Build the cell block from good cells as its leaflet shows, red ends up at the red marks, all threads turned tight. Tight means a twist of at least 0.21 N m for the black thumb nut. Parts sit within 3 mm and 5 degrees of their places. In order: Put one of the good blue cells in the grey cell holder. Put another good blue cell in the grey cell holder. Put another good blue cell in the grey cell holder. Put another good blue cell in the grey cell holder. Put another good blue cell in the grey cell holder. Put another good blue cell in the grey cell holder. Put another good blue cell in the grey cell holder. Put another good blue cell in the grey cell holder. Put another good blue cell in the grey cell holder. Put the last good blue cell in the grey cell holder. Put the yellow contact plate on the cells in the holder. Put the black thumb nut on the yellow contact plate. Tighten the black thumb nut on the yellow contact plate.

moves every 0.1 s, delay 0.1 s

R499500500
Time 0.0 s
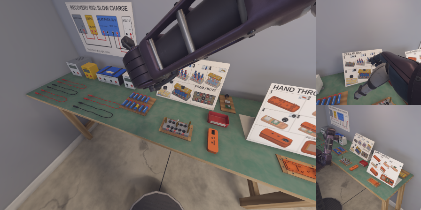C544 R501548341477569568584479550080t513490603i518589604m503590605r489590602l476588586e539490266

B500502498
B500507494
B501514489
B502521483
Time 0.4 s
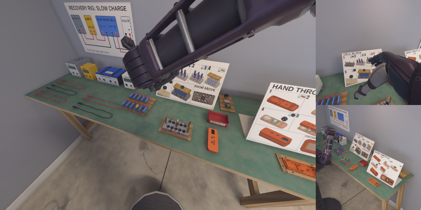C544 R501548341476569568584479550080t513490603i518589604m503590605r489590602l476588586e538490267

B503528476
B503535470
B504542465
B504548461
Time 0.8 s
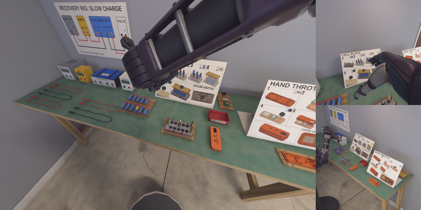C544 R500548341477569568584479550080t513490603i518589604m503590605r489590602l476588586e538490267

B505553456
R498500500 B506557452
B507561448
B507565445
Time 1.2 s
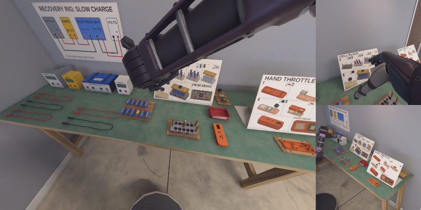C544 R501548341477569568584479550080t513490603i518589604m503590605r489590602l476588586e538490267

B508569443
B508572440
B508572439
B509574438
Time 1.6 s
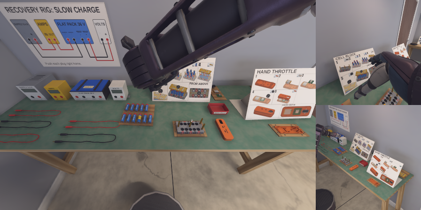C544 R501548341477569568584479550080t513490603i518589604m503590605r489590602l476588586e539490266

B509574438
B509574437
B508572439
B508571441
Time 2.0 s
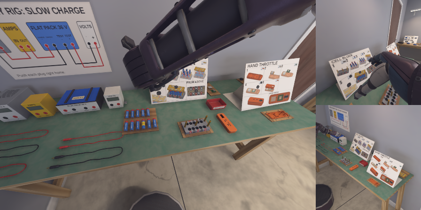C544 R501548341477569568584479550080t513490603i518589604m503590605r489590602l476588586e539490266

B508569443
B508566445
B507562448
B506557451
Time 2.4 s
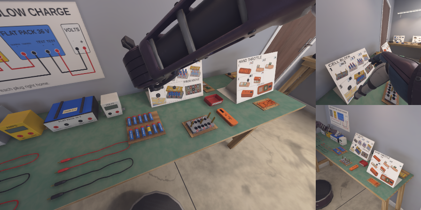C544 R501548341477569568584479550080t513490603i518589604m503590605r489590602l476588586e541490266

B505553456
B504547461
B504542465
B503535470
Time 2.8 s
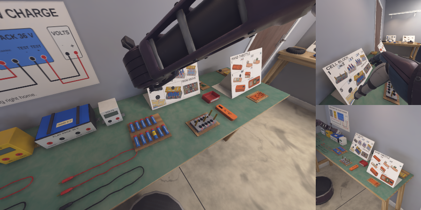C544 R501548341477569568584479550080t513490603i518589604m503590605r489590602l476588586e541490266

B502529476
B502522481
B502515488
B501508494
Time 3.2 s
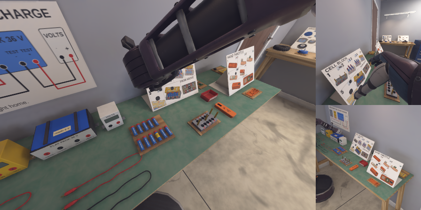C544 R501548341477569568584479550080t513490603i518589604m503590605r489590602l476588586e539490266

hold
hold
hold
hold
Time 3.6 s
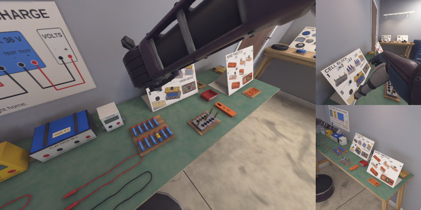C544 R501548341477569568584479550080t513490603i518589604m503590605r489590602l476588586e538490266

hold
hold
R499502499499500501500
R497506497497500502500
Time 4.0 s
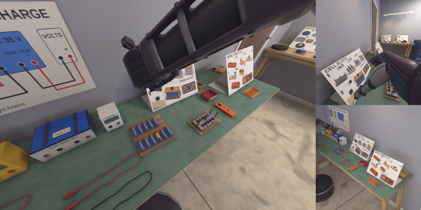C544 R501549340476569568584479550080t513490603i518589604m503590605r489590602l476588586e539490266

R495513495493500504500e500502503
R491520493489500507500e500503505
R488525490486500510500e500504507
R484530486483500512500e501506509
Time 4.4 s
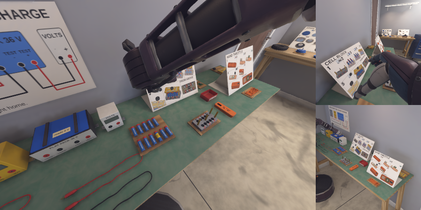C544 R498555338471574560585491552080t513490603i518589604m503590605r489590602l476588586e539491267

R480533481480500515500e502507511
R475536476477501518500e502509513
R470535471475502521500e503510514
R465533466473502523500e503511515
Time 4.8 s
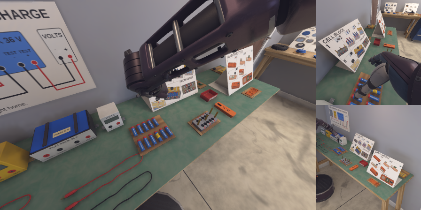C544 R488570328452580535583529547080t513490603i518589604m503590605r489590602l476588586e539495273

R459527463471503526500e504513517
R454520461469505529500e504514518
R450512461469507532500e504516519
R447503463468510534500e505518519
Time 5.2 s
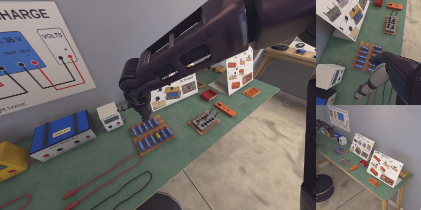C544 R469579312424564510565574520080t513490603i518589604m503590605r489590602l476588586e540500280

R447493468468513534500e505520520
R448484476468517535500e505522520
R452477486468521535500e505523520
R457473498468525533500e505524520
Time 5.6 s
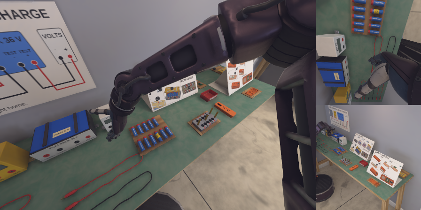C544 R448572301404526510522593471080t513490603i518589604m503590605r489590602l476588586e541508287

R464473509468529530500e505525519
R473477519468532526500e505527518
R482484527467534522500e505528517
R490493532466535518500e504528517
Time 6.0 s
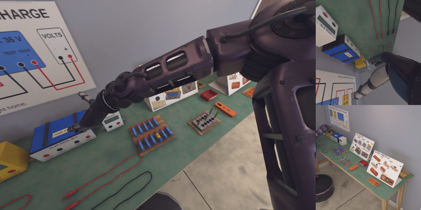C544 R436562309411503546469570436080t513490603i518589604m503590605r489590602l476588586e542517294

R498505534465536512500e503527515
R506517531465535506500e503529514
R511527524465533501500e503528512
R515535515463530496500e502528511
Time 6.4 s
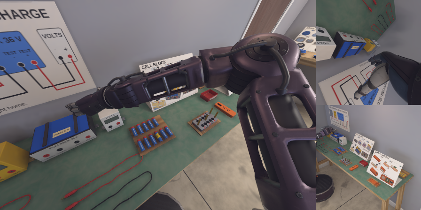C544 R438567322437521575434536434080t513490603i518589604m503590605r489590602l476588586e543525298

R518540504463526492500e501528510
R519541494463522490500e501526508
R519540484464518488500e501525507
R518537475465514487500e500521505
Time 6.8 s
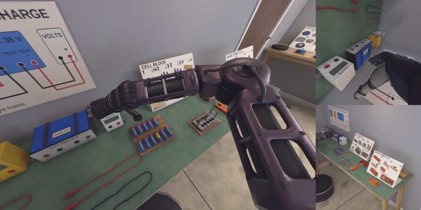C544 R446584323469565570415514449080t513490603i518589604m503590605r489590602l476588586e543537302

R517531468466510487500e500520504
R516525465468507487500e499521504
R515518464470503488500e500519503
R513512464472501489500
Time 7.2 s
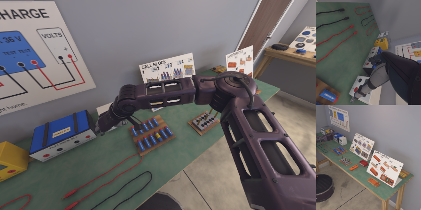C544 R455598307492595531411507455080t513490603i518589604m503590605r489590602l476588586e544547304

R512507466474499491500
R510503469478498492500
R509501474482498494500
R506499479486498495500
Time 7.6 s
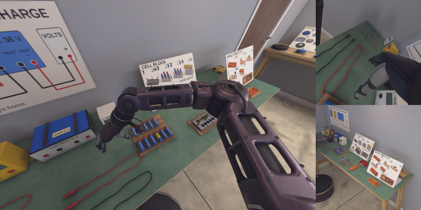C544 R460600294503600500413503451080t513490603i518589604m503590605r489590602l476588586e544552305

R505498484489498496500
R503498490492499498500
R501499495
R500500498498500500500
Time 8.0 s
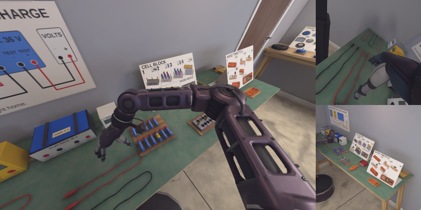C544 R462599289506599488413500450080t513490603i518589604m503590605r489590602l476588586e544555305

hold
hold
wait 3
Ri499500500m500490501r500495501l500499500
Ri497500500m500463490r500472499l501485506
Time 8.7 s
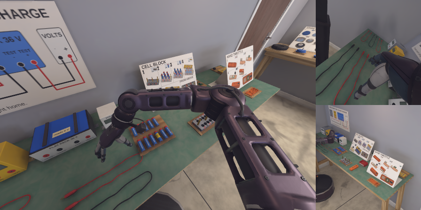C544 R462599289507599488414499450080t513490603i518589604m503589605r489590602l476588586e544555305

Ri496500500m501451469r501448478l504459500
Ri496500500m502463462r502454460l506448479
Rm501484471r501475458l504464462
Rm501496488r500494476l501487468
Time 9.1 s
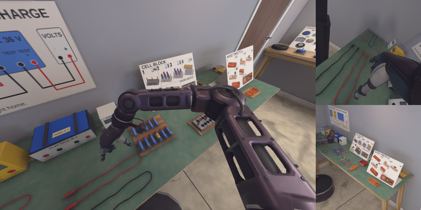C544 R462599289507599488414499450061t513490603i513589604m505539572r491535572l482537577e544555305

Rm500498494r501499491l500499483
Rm500500496r500500496
R501500501t500510501i500489501l501500497
R503502506t500512501i500488501
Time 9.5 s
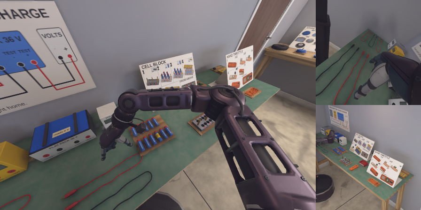C544 R462599289507599488414499450059t513490603i513587604m505537563r491533556l482532551e544555305

R508504515t500514500i500487500
R514507526t500512500i500490500e510505500
R519509534501500499500t500513500i500488500
R520510537t500514500i500488500
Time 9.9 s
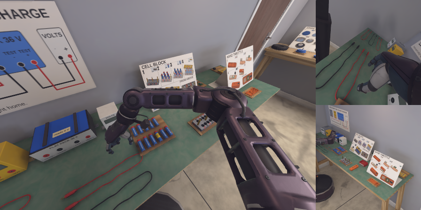C544 R465601295506599488414499450037t513505604i513572605m505537562r491534555l482533551e546557305

R518509534t500512500i500489500
R513507525t500508500i500495500
R508505516t500502500i500496500
R504502509i500499500
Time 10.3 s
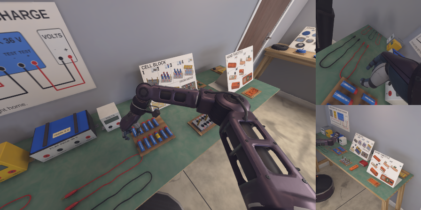C544 R473606308507599488414500450015t513520604i513559606m505537562r491534555l482533551e550562304

R502501505t500506499i501491498m500500499l500500499
R501500502t500502500i500499500m501500500
R500500501t500507499i500493499
Rt500499501i499503501m500500501
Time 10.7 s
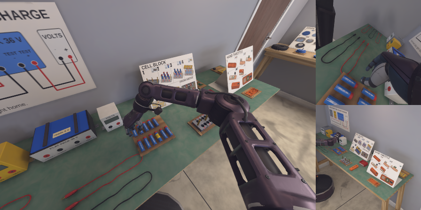C544 R474606311507599488414500450010t513523604i513555605m506537562r491533555l482533550e550562304

Rt500498500
hold
hold
hold
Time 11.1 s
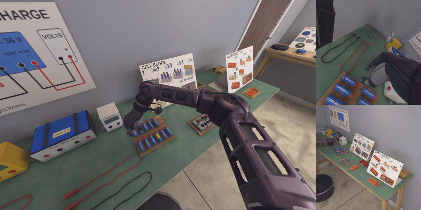C544 R474606311507599488414500450012t513522604i513557606m505537563r491533555l482533550e550562304

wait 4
R500505500t500501501i500499500
R500511501
R501518503t500501500e499507500
R501523503
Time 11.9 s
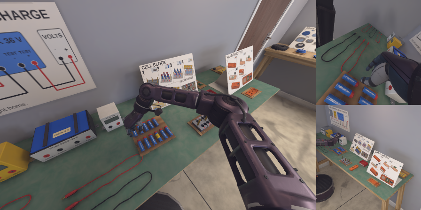C544 R474610312507599488414500450011t513522605i513556606m505537563r491533555l482533550e550564304

R501520503
R500515501
R499509500
R499506499
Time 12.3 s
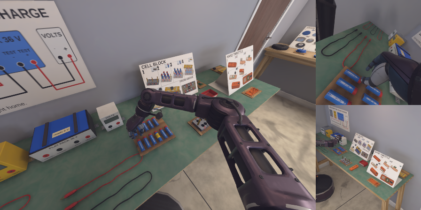C544 R474616313507599488414500450011t513523604i513556606m505537563r491533555l482533550e549567304

R499504499
hold
R500501500
hold
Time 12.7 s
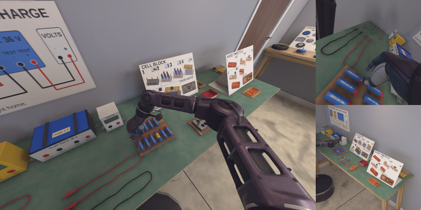C544 R474617313507599488414500450011t513523604i513556606m505537563r491533555l482533550e549567304

hold
hold
R499504499
R499510499500500501500
R499519499
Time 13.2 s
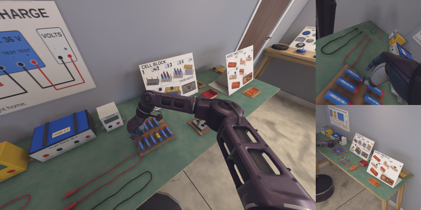C544 R474619313507599488414500450011t513523604i513556606m505537563r491533555l482533550e549569304

R499524500
R499522499
R499517499
R499511499500500500500
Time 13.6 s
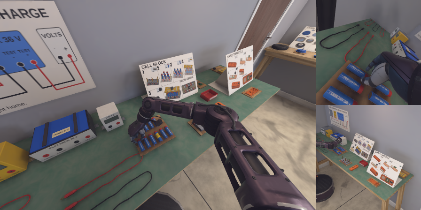C544 R474628313507599488414500450011t513523604i513556606m505537563r491533555l482533550e548574303

R499507499
hold
R499502500
hold
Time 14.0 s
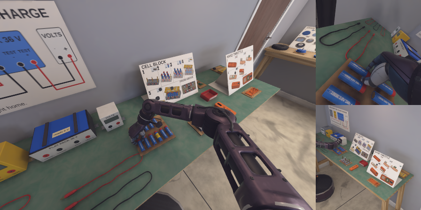C544 R474630313506599488414499450011t513523604i513556606m505537563r491533555l482533550e548576302

Rt500504500i501494500
R500500499
Rt500504500i501493500
Rt500502499i500496498m500500499
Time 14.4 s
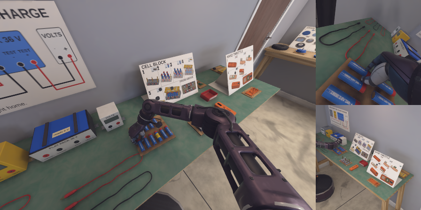C544 R474630313506599488414499450007t513524605i513552606m505537563r491533555l482533550e548576302

R500497499m500500498r500500499l500500499e500495501
R501493498502500501500r500501498e505492501
R502489496i500498500m500500498l500501499
R503486494503500502500
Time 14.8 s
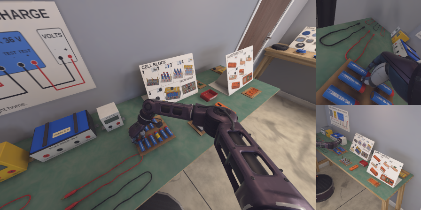C544 R475628312506599489414500450008t513524604i513552605m505537561r491534554l482533549e549574303

R504484492503500502500
R505485489503500501500
R506487488502500501500
R507488487502500502500
